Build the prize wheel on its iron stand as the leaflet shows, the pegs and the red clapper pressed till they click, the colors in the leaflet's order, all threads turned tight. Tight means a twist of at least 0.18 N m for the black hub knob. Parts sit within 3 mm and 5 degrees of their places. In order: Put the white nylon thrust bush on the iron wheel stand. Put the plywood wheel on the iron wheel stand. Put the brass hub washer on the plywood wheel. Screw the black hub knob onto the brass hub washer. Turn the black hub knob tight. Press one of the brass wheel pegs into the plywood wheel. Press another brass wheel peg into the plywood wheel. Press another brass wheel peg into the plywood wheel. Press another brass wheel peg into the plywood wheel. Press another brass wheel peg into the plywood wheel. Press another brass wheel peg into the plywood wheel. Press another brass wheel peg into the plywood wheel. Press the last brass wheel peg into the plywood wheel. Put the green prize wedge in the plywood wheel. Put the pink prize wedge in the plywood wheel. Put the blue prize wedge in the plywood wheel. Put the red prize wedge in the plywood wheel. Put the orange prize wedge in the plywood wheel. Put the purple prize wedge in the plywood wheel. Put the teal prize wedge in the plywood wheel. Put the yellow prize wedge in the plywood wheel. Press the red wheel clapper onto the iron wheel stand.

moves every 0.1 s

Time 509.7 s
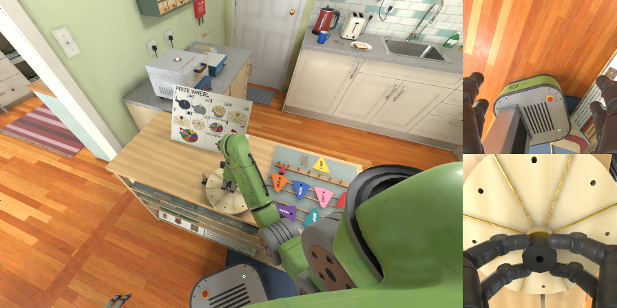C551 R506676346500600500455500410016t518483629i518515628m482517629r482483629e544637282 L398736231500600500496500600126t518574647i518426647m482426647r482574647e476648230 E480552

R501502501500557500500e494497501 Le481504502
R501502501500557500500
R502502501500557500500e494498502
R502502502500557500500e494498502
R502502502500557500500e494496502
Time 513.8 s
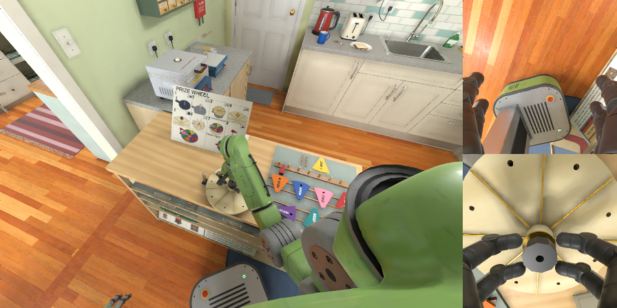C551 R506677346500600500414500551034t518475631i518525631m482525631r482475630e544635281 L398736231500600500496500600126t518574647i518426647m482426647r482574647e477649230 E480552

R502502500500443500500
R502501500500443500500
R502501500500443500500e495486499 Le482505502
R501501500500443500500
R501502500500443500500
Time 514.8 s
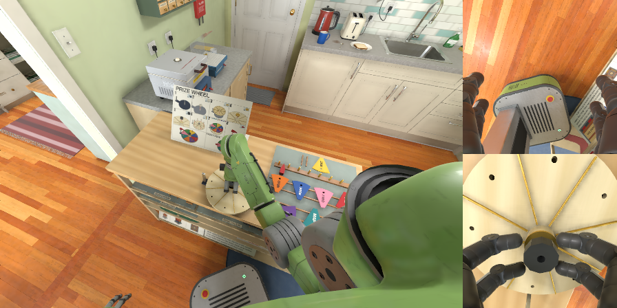C551 R506677346500600500496500400034t518475631i518525631m482525631r482475630e545625279 L398736231500600500496500600126t518574647i518426647m482426647r482574647e477649230 E480552

R502501500500443500500
R501501501500443500500
R501501500500443500500
R502501500500443500500e495497501
R502501500500443500500
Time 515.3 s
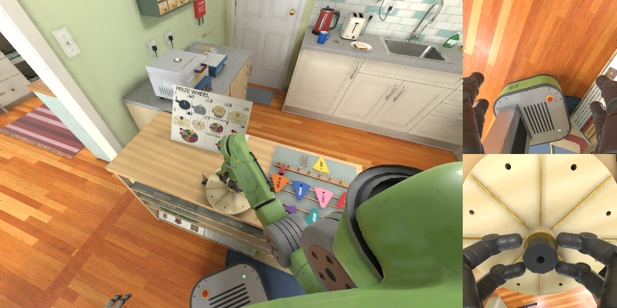C551 R506676346500600499584500446034t518475631i518525631m482525631r482475630e545621279 L398736231500600500496500600126t518574647i518426647m482426647r482574647e477649230 E480552

R502501500500443500500
R502500500500443500500t500504500i500497500m500497500r500502501
R502501500500443500500t500509500i500492500m500492500r500508501e494506502 Le481499502
R501501500500446500500t500512500i500488500m500488500r500512500
R501501500500458500500t500510500i500488500m500488500r500512500
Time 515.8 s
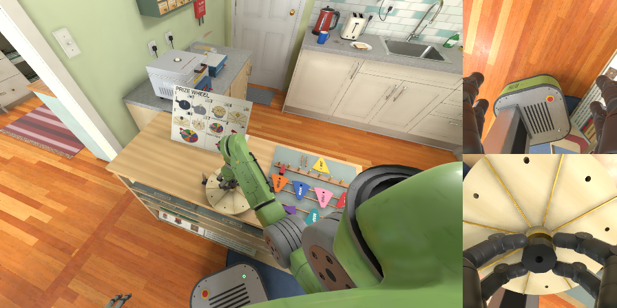C551 R506677346501600500590499543021t518482631i518519631m482519631r482481631e545622279 L398736231500600500496500600126t518574647i518426647m482426647r482574647e477649230 E480552

R502502500499473500500t500507500i500495500m500495500r500501500
R503502500500487500500t500495499i500499500m500498499r500502499
Rt500503494i500487492m500486491r500514491
Rt500512490i500476483m500475482r500526482
R501501500499502500500t500516489i500473479m500472479r500529479
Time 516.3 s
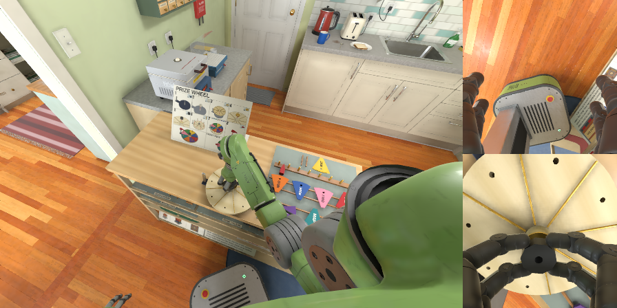C551 R507677346501600500576499564015t519483629i518514630m482515630r482484631e545621279 L398736231500600500496500600126t518574647i518426647m482426647r482574647e477649230 E480552

R501501500499508500500t500517489m500472479r500529479
R501501500500517501500r500528479
R501501500500534501500t499518488i500471477m500470477r500530477
R501501500499549501500r500530476
R501501500499556500500
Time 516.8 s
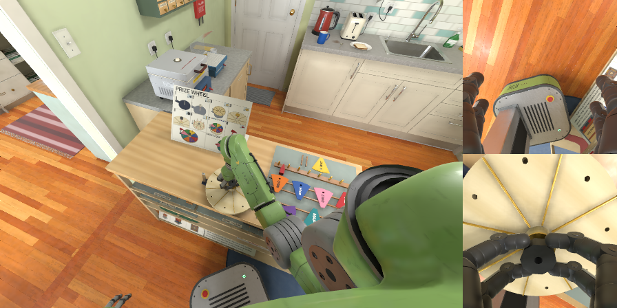C551 R507677347500600500597500524015t518482630i518513630m482516630r482486630e545624279 L398736231500600500496500600126t518574647i518426647m482426647r482574647e476649230 E480552

R501501500499557500500
R500501500499558501500
R500501500500558501500
R500501500500557501500
R500501501500557502500
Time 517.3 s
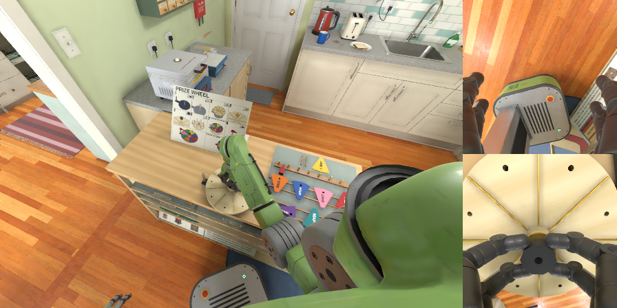C551 R507677346501600500578499437015t518482630i518513630m482516630r482486630e544628280 L398736231500600500496500600126t518574647i518426647m482426647r482574647e476649230 E480552

R500501501500558502500
R500500501500558501500
R500500502500558501500
R500500502501557501500
R501500502501557501500
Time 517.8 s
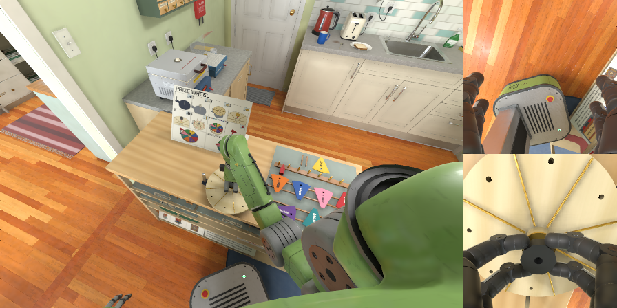C551 R506677346501600499475499403015t518482630i518513630m482516630r482486630e544633281 L398736231500600500496500600126t518574647i518426647m482426647r482574647e476649230 E480552

R501500503501558501500
R501500503501558501500
R502500503502557500500
R502500503502558500500
R502500502502558500500
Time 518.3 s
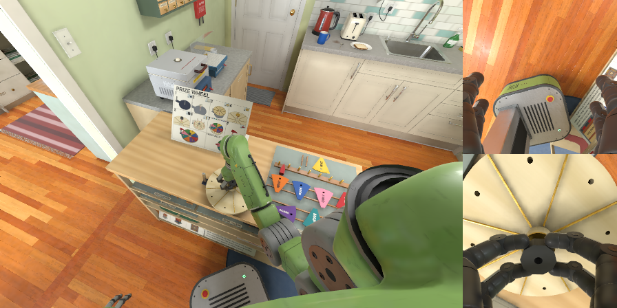C551 R506677346500600499404499471015t518482630i518513630m482516630r482486630e544638282 L399736231500600500496500600126t518574647i518426647m482426647r482574647e477649230 E480552

R503500502501558500500e493500501 Le481505502
R503500502501557499500
R503500502501557499500e493495501 Le481505502
R503500501501558499500
R504500501501558499500e493495501 Le481505502
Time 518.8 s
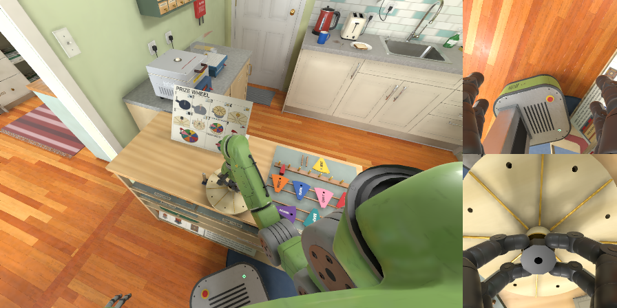C551 R506677346499600500426499568015t518482630i518513630m482516630r482486630e544639282 L399736231500600500496500600126t518574647i518426647m482426647r482574647e477649230 E480552

R504500501501558499500t501520486r500529477e493495501
R503500500500558498500e492497503
R503500500500555499500
R503500499500543499500t498518488
R502500499500528499500r500530476
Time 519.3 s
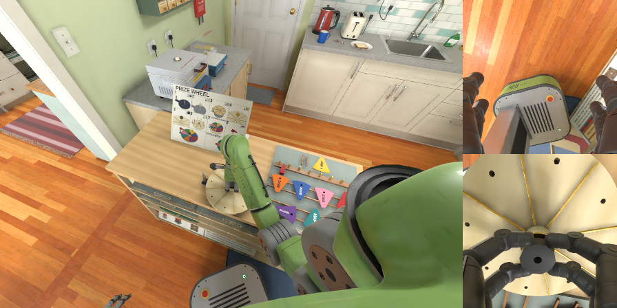C552 R506676346500600501512499599010t520487628i518513630m482515630r482485631e544640281 L398735230500600500496500600126t518574647i518426647m482426647r482574647e477649229 E480552

R502500499499513500500t498514490m500470476
R503501499499504500500i500472476r500530475
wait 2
Rr500530476
Rt499509493i500480484m500477483r500522483
Rt499497500i500498495m500494495r500505495
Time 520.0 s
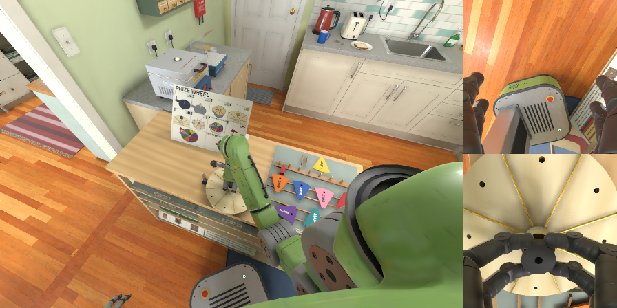C552 R506676346500600502524498597009t519487628i518512631m482516631r482485631e544641281 L399735230500600500496500600126t518574647i518426647m482426647r482574647e477649229 E480552

Rt499488503i500511500m500508499r500491499
Rt499486503i500514500m500510499r500489499
Rt499485504i500516502m500511501r500488500
R502501500499500500500t500492501i500508501m500506501r500491500
Rt500499499i500502500r500497500
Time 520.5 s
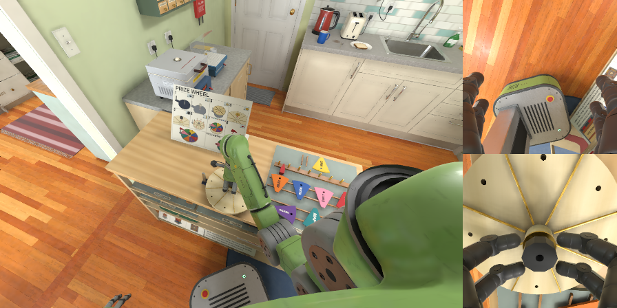C551 R507676346500600501524499597037t518473632i518526630m482525630r482475630e543640282 L398735231500600500496500600126t518574647i518426647m482426647r482574647e477649230 E480552

R501502501t500502499i500499500m500499500r500501500
hold
hold
Rt500501500
R502502500500499500500
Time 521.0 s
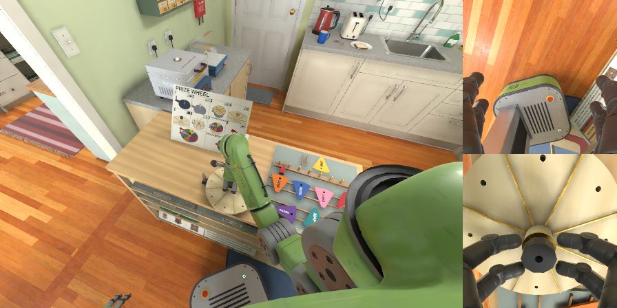C551 R507676346500600500524500597036t518474631i518526631m482525631r482474630e543640282 L398735231500600500496500600126t518574647i518426647m482426647r482574647e477649230 E480552

R502502500500492500500
R501501500500483500500
R501501500500467500500
R502502500500452500500
R502502500500444500500
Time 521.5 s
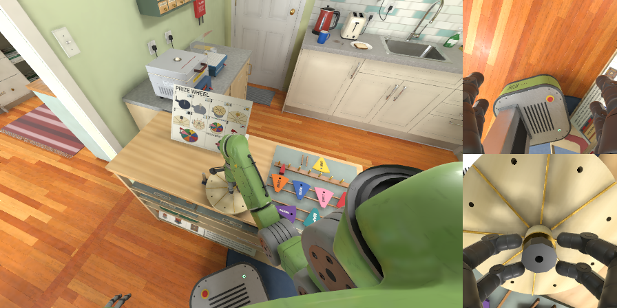C551 R507676346500600500469500595035t518474631i518526631m482525631r482474630e544639282 L398735231500600500496500600126t518574647i518426647m482426647r482574647e477649230 E480552

R502501500500443500500
R502501500500443500500
R502502500500443500500
R501501501500443500500
R501501500500443500500e495486500 Le483504502
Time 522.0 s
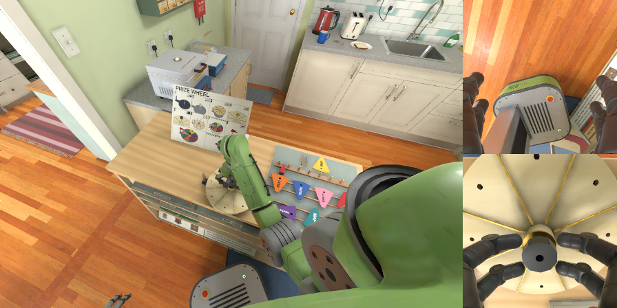C551 R506676346500600501402499522035t518474631i518526631m482525631r482474630e544635281 L398735231500600500496500600126t518574647i518426647m482426647r482574647e477649230 E480552

R502501500500443499500
R502501500500443499500
R501501500500443500500
R501502500500443500500
R502501500500443500500
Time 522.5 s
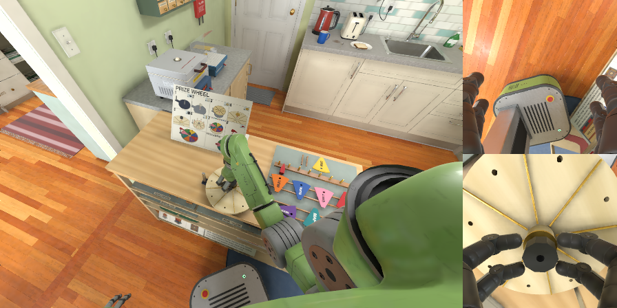C551 R506676346500600500431500427035t518474631i518526631m482525631r482474630e545630280 L398735231500600500496500600126t518574647i518426647m482426647r482574647e477649230 E480552

R502501500500443500500
R502501500500443500500
R502501500500443500500
R502501500500443500500e495485501 Le482504501
R501501500500443500500
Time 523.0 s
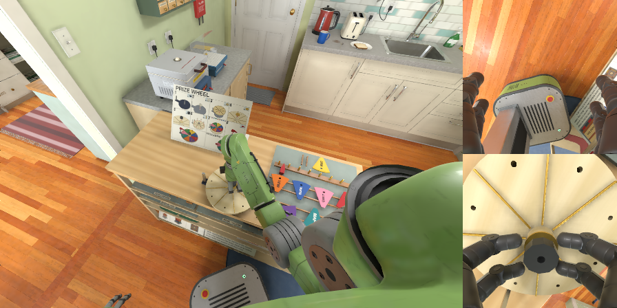C551 R506676346500600500527500404035t518474631i518526631m482525631r482474630e545625279 L398735231500600500496500600126t518574647i518426647m482426647r482574647e477649230 E480552

R501501500500443500500
R502501500500443500500e494494501
R502501500500443500500
R502501500500444500500e494498501
R502501500500443500500
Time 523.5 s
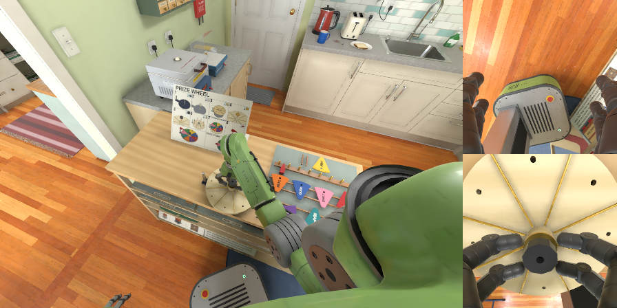C551 R507676346500600499596500474035t518474631i518526631m482525631r482474630e545621279 L398735231500600500496500600126t518574647i518426647m482426647r482574647e477649230 E480552

R502501500500443500500t500502500i500497500m500497500r500502500e494500501 Le482504502
R501501500500443500500t500508500i500492500m500492500r500508500
R501502500500446500500t500511500i500488500m500488500r500512500e494501501 Le481502502
R502501500500458500500t500510500i500488500m500488500r500512500
R502501500500473500500t500508500i500495500m500495500r500501500
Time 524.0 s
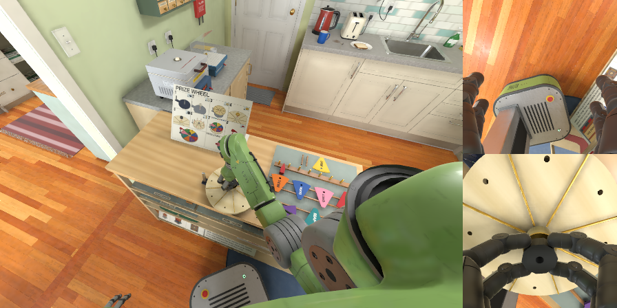C551 R506676346501600500581499559015t518484631i518515631m482516631r482484631e545622279 L398735231500600500496500600126t518574647i518426647m482426647r482574647e477649230 E480552

R502501500500487500500t500494500i500498500m500501500r500497500
Rt500502496i500488493m500487493r500513493
Rt500509491i500479485m500478485r500523486
R501501500500501500500
R501500500500508500500i500481487
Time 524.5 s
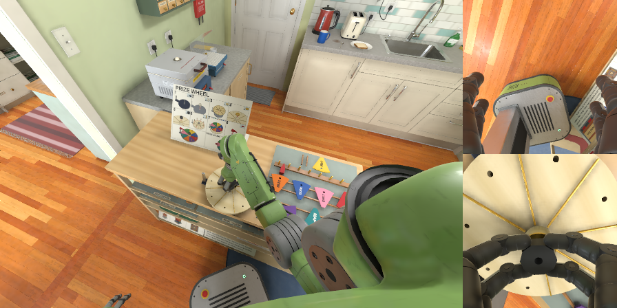C551 R507676346501600500577499564012t518484629i518512629m482512629r482486629e545621279 L398735231500600500496500600126t518574647i518426647m482426647r482574647e477649230 E480552

R501499500500518501500t500512493i500480486m500479486r500522486
R501499500500534501500i500478485m500478485r500523485
R501499500500548500500t500510494i500481488m500480488r500521488
R501499501500555500500t500511493i500481487m500480487r500521487
R500499501500557500500t500512492i500479485m500478485r500523485
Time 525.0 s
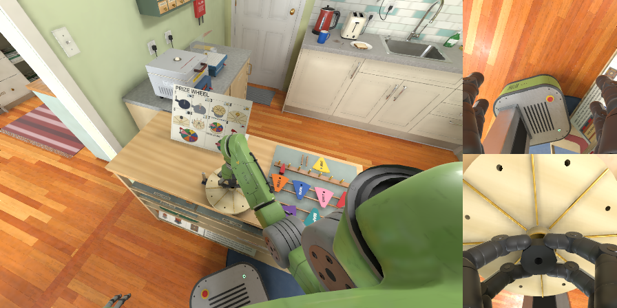C551 R507677346500600499600500494011t518484629i518511629m482512629r482486629e545624279 L398735231500600500496500600126t518574647i518426647m482426647r482574647e477649230 E480552

R500499501501557500500t500514491i500477483m500476483r500525483
R501499501501557500500i500476483m500475482r500525482
R501499501500557500500t501514491
R501499502500558500500t501515490i500476482r500526482
R501499502500558500500i500475482m500474481r500526481e493502504
